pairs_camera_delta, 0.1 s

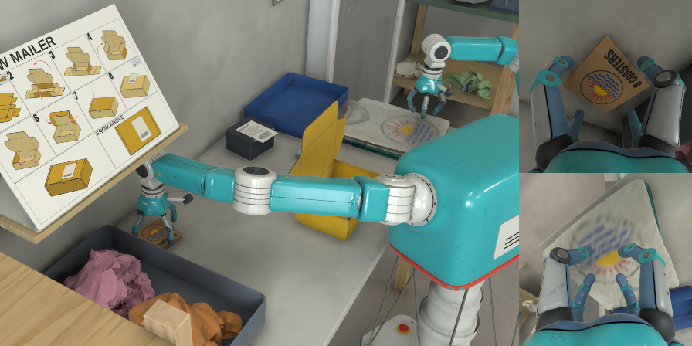R 529 -201 1867, -1 81 58, -95 -19 25, 50, tips 0 -32 123, 32 0 123, 0 32 123, -32 0 123. L -276 149 1540, -6 80 59, 73 44 -52, 109, tips 0 62 123, 61 0 123, 0 -61 123, -62 0 124. Base. Camera 1868, 1 -81 -59

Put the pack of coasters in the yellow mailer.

R: position x=+0 y=+0 z=-1 thumb thumb_x=+0 thumb_y=+1 thumb_z=+0 index index_x=+0 index_y=+0 index_z=+0 middle middle_x=+0 middle_y=+1 middle_z=+0 ring ring_x=+0 ring_y=+0 ring_z=+0 | L: position x=-2 y=+13 z=+9 rotation rx=+0.0 ry=-0.1 rz=+0.2 grip=+1 thumb thumb_x=+0 thumb_y=+0 thumb_z=+0 index index_x=+0 index_y=+0 index_z=+0 middle middle_x=+0 middle_y=+0 middle_z=+0 ring ring_x=+0 ring_y=+0 ring_z=+0 | base forward=+0 left=+0 turn_left=+0.0
